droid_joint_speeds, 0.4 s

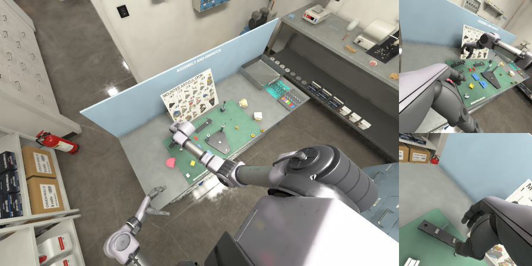R joints 14 -6 69 -6 -46 0, 566 -213 114, 1 0 -100, 100 4 1, 41, tips 14 19 124, 23 75 125, 5 75 125, -11 40 66, -27 38 59. L joints -14 6 120 60 -90 8, 298 94 244, -50 -67 -55, -86 47 21, 96, tips 15 12 123, 26 -105 124, 5 -106 125, -16 -106 122, -40 -102 103. Torso joints 752. Base. Head -48 66. Camera 200 -44 962, 27 -30 -91, -74 -67 0

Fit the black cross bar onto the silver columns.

[0.18, 0.02, -0.59, 0.11, 0.40, -0.15, 0.57, 0.000, 0.000, 0.000, 0.000, 0.000, 0.000, 0.000, 0.000, 0.000, 0.000, 0.000, 0.000, 0.000, 0.000, 0.000, 0.00, 0.00, 0.00, 0.00, 0.00, 0.00, 0.00, 0.000, 0.000, 0.000, 0.000, 0.000, 0.000, 0.000, 0.000, 0.000, 0.000, 0.000, 0.000, 0.000, 0.000, 0.000, 0.000, 0.000, 0.000, 0.000, 0.00, 0.00]
